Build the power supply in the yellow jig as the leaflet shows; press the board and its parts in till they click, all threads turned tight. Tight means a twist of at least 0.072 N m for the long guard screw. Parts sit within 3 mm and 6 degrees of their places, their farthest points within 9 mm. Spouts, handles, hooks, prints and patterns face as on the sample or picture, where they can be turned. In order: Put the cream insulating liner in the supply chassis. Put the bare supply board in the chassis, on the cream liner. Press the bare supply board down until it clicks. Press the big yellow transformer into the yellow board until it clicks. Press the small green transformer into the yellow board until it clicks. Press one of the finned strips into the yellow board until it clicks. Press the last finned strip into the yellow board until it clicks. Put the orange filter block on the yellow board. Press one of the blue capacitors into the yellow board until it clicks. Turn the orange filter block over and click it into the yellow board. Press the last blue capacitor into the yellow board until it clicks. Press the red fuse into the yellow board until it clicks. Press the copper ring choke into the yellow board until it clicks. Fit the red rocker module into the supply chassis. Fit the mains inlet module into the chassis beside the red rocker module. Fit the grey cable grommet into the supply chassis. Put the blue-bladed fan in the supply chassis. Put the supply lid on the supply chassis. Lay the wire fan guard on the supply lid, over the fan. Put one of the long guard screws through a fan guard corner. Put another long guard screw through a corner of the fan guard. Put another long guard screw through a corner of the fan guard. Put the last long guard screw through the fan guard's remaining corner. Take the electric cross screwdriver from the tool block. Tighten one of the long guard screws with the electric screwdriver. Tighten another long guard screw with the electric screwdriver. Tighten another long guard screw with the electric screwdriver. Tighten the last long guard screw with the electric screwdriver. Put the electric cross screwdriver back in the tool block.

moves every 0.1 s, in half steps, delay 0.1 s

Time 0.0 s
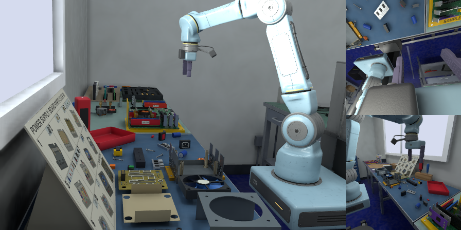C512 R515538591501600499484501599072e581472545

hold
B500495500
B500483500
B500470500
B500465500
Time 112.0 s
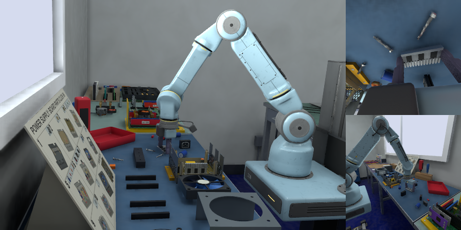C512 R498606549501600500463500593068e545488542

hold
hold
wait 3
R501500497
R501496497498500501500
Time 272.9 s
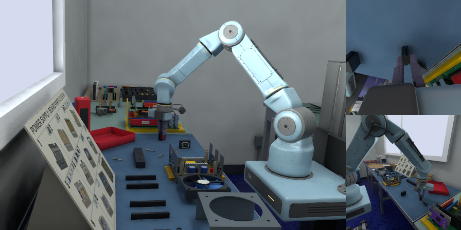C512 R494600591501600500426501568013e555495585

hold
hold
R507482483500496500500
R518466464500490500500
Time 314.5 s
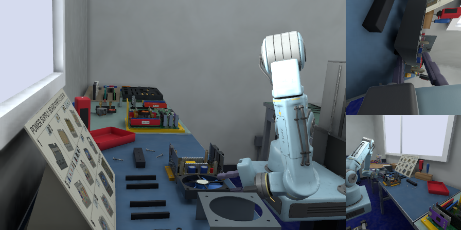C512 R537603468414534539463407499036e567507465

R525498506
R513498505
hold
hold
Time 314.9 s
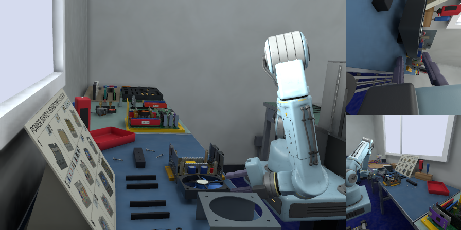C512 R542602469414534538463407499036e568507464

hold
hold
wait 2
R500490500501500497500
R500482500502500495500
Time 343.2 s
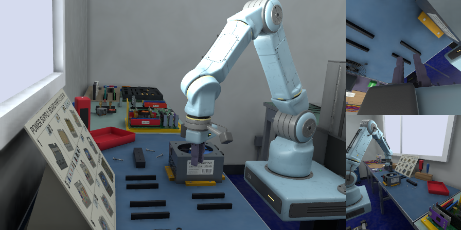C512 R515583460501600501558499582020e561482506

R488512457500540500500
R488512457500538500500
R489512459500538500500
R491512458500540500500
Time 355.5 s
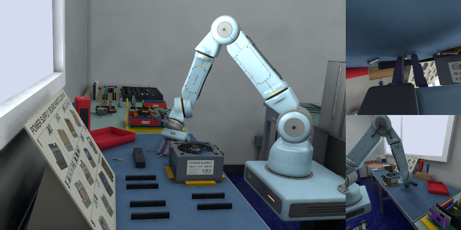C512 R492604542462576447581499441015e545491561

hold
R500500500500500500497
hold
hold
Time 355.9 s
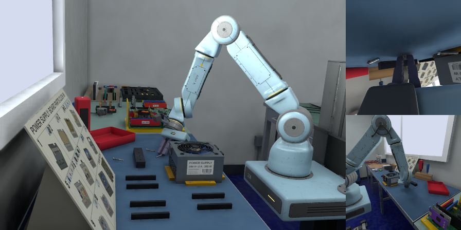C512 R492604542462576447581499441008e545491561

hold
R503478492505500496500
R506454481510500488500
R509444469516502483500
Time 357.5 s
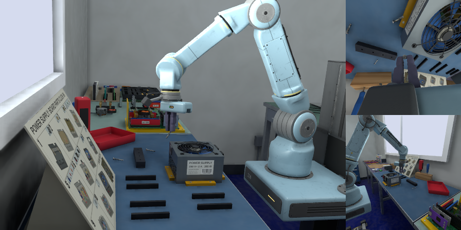C512 R499576518503599489574490433008e563477521

R509492469518502482500
R512490461523504480500
R511490463524504482500
R510494471519502484500
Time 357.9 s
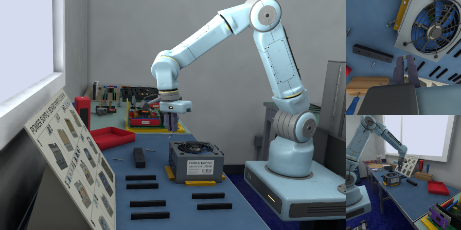C512 R500574512515599501571490430008e562479514

R506496481511502490500
R504496485509502491500
R505496482511502490500
R507496472515502486500
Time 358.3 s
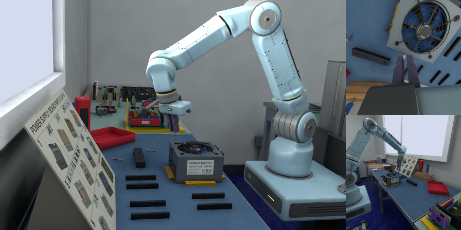C512 R502573507524596511569491428008e560482508

R512494465521504483500
R511494463523504482500
R510496471519502484500
R506500479514502489500
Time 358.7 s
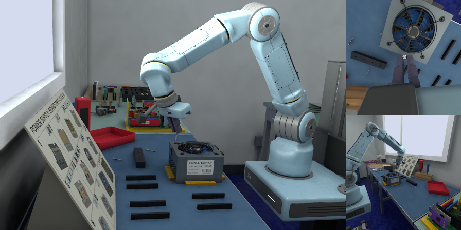C512 R504571500536590524566493425008e557487500

R506500484510500493500
R505500482509500491500
R507502479514502489500
R507504474518502487500
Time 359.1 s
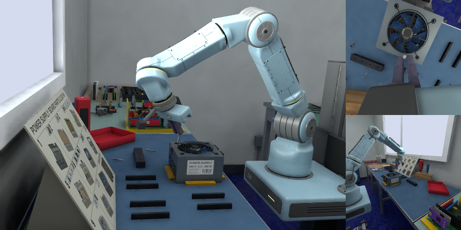C512 R505571496543585531565495424008e554491496

R509506473516502488500
R506506479513502489500
R504506485510502493500
R503512488508502494500
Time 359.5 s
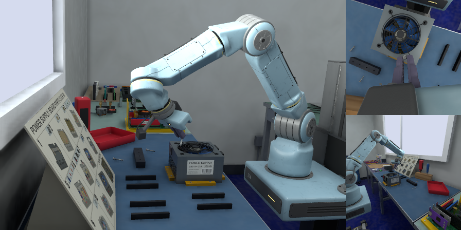C512 R506572491551576540564498423008e551496490

R505518487508500494500
R504518489506500495500
hold
R500500500
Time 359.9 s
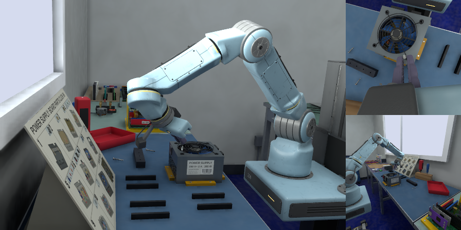C512 R507575488554572544563499423008e549501486

hold
hold
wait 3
R502506499
R503510501497500499500
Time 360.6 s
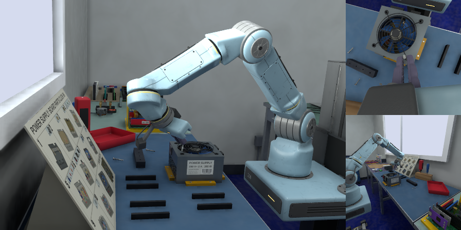C512 R507575488554572544563499422008e549501486

R503510501
R500508500
R500508500
R500508500
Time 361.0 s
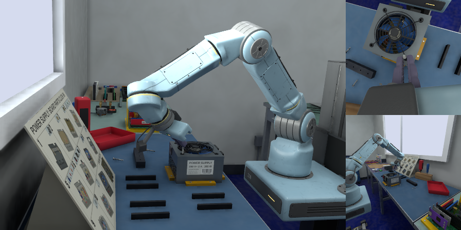C512 R507577488555572543563498422008e548501486

hold
hold
hold
R500514500
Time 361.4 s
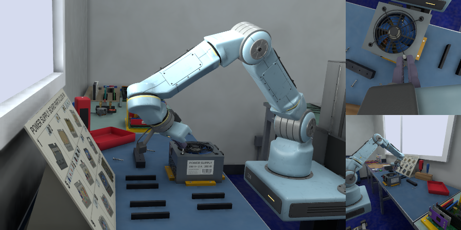C512 R507578488555572543563498422008e548501486

R500526500
R500524500
R500514500
R500508500
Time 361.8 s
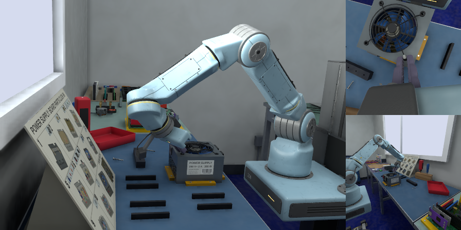C512 R507582488555572543563498422008e547503485

hold
hold
hold
R500500500498500501506
hold
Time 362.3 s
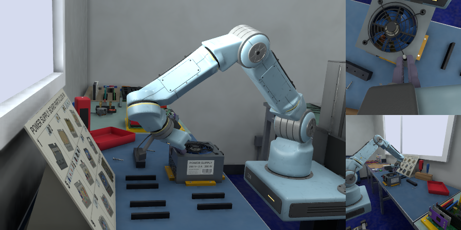C512 R507583488555572543563498422008e547504485

R500500500500500500500
hold
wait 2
R498498501
R496496502
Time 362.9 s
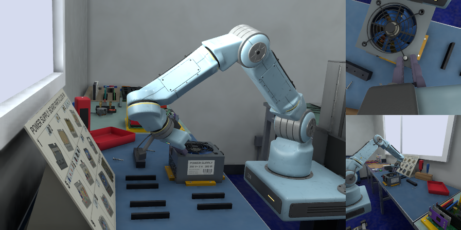C512 R507583488555572542563498422014e547503485

R494484501
R494474496
R496480495
hold
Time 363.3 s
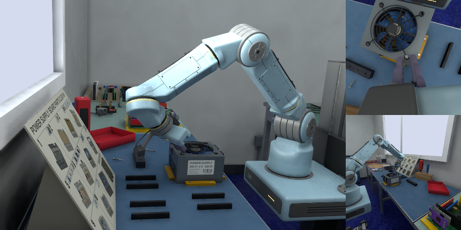C512 R506581488555572542563498422014e547503485

hold
hold
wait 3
R497498508494496496500
R493496517488490493503
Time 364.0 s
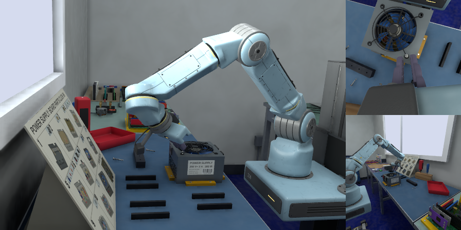C512 R506579488555572542563498422014e547503485

R490498525481486489500
R490502525479484488500
R487504528478482486500
R486506531475480485500
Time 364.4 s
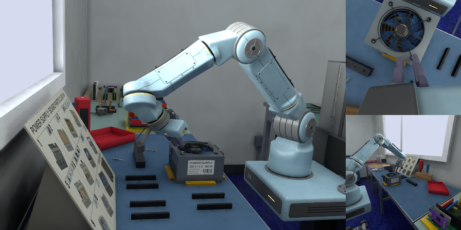C512 R504579492556574538569484430017e545501490

R484506532473480486500
R485506534472478487500
R485506534472478487500
R485508534472478487500
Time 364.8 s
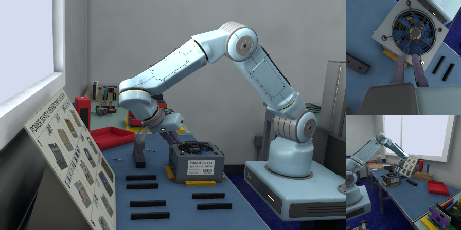C512 R501580499558575532576464446017e541500498

R484506532472478487500
R484506532472478489500
R485506534472480489500
R487506533472480489500
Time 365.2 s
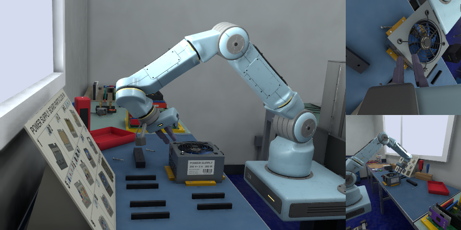C512 R498582506560576525580448469017e537500505

R485506534472478489500
R484508532471478492500
R484508532471478492500
R485508534471478492500
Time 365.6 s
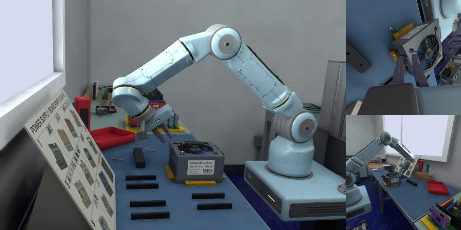C512 R495583514562576518578438494017e533501513

R485508534471478492500
R485510534470480492500
R486510531470480492500e482512546
R486512531471478494500
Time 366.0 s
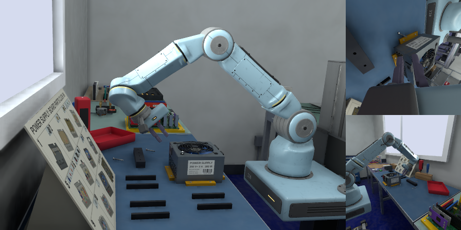C512 R492585521564576511573435521017e529503522

R485514534471478494500
R485516534469478495500
R485516534470478497500
R487516533471480496500
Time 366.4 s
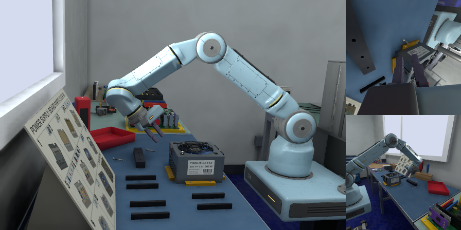C512 R489588528566575504565441547017e526507531

R485516534470480497500
R483516535470478497500
R484514532470478497500
R484516532468478498500
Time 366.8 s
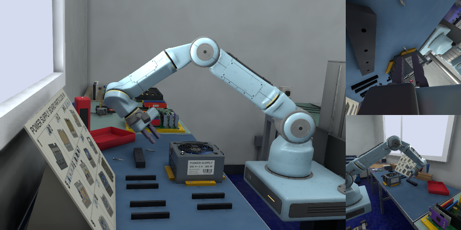C512 R486591535567574498555453569017e522511539

R485516534469480500500
R487516533469480500500
R486516531470480499500
R484516532470480501500
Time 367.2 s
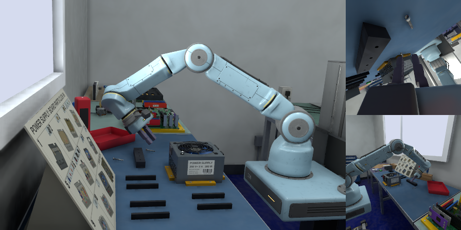C512 R483595542568572491542471586017e520517548

R484514532470480501500
R488512530471482501500
R490512525477486502500
R493508517483490502500
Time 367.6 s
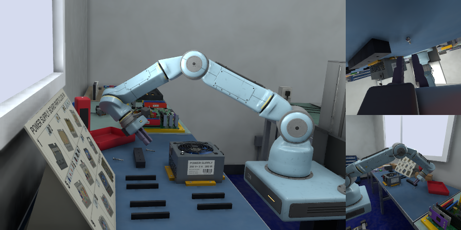C512 R480598549570570484529492595017e517524555

R495504509
hold
R500500500500500500500
hold
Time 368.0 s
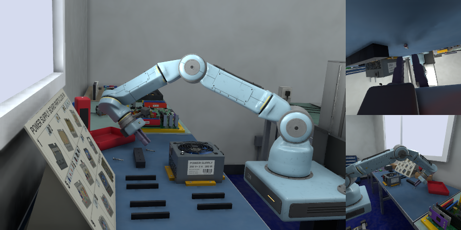C512 R479599552570569482525500597017e517527558

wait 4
R502502504500494500500
R503504505500490500500
R502514504
R500524500500498500500
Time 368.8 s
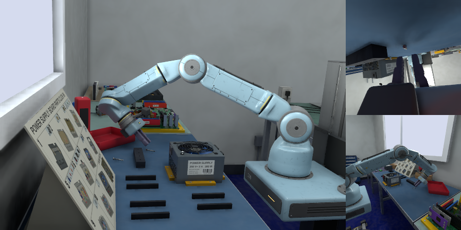C512 R480600552570569485521500598017e516527557

R500524500
R500518500
R499510503
R500504504
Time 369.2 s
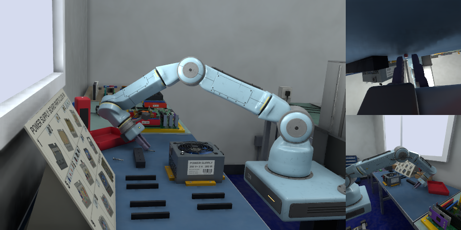C512 R480604552571569485520500598017e515529557

R500500504
hold
hold
R500500500500500500491
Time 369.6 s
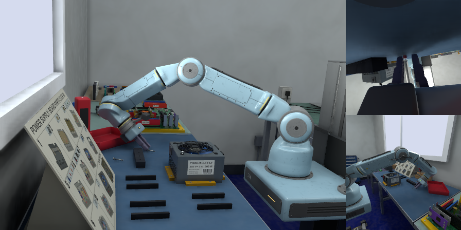C512 R480604553570569485520500598017e515530558

hold
hold
hold
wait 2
R500500500500500500497
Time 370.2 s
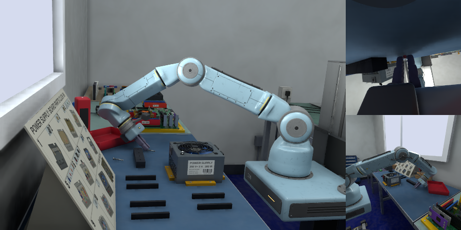C512 R480604553570569485520500598008e515530558

hold
hold
hold
R509480491504502505500
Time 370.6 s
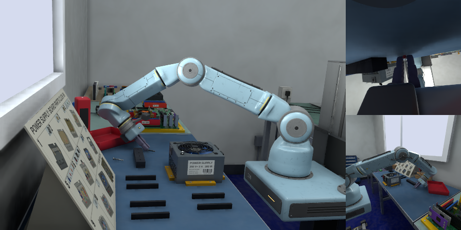C512 R480604553570569485520500598008e515530558

R519462480510502511500
R531452467516504519500
R538458459522508523500e554402478
R544458452524508526500
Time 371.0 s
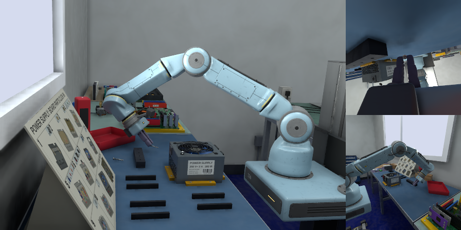C512 R483598549565576489522495597008e521517555

R544458452522508527500
R544458450522510527500
R545458451523510529500
R544456450523510529500
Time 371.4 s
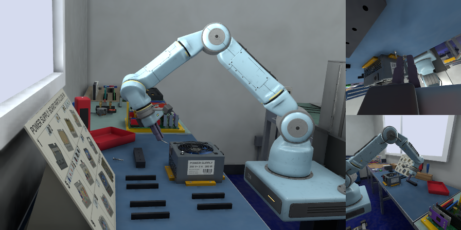C512 R493589538548588500531483594008e535497547

R544456450521512530500
R542460453518512529500
R541462456518510527500
R534468461516508523500
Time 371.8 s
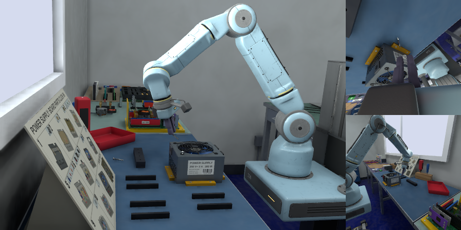C512 R501581529531595511542477588008e552482537

R524478473511506517500
R516486483505504511500
R512490488504502509500
R513494485507504510500
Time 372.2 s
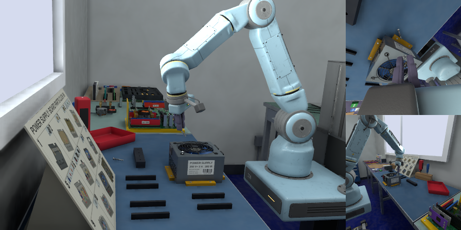C512 R508574521516597519551475583008e563476531

R516492479508504512500
R515494481505504511500
R514496487504504509500
R516498483505504511500
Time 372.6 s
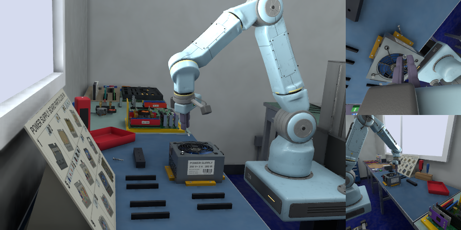C512 R511573517508597524555475580008e568474529

R524496473509506518500
R534496461512508525500
R542496453515510531500
R544496450514510533500
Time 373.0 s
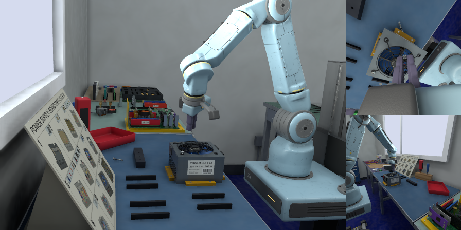C512 R515572513500596529560477577008e574472525

R544496450512510534500
R545498451512510534500
R545498451512510534500
R539500457509510529500
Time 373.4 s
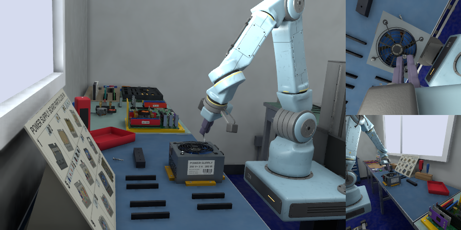C512 R525572501477588541571486569008e582471520

R532502465507508523500
R520504477505504515500
R513506485503502510500
R510514488502502508500
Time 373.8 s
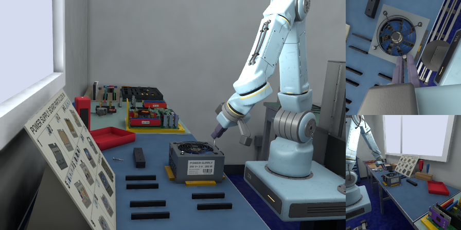C512 R532572493464580548576495565008e583471514

R510520488502502508500
R507516492503502505500
hold
hold
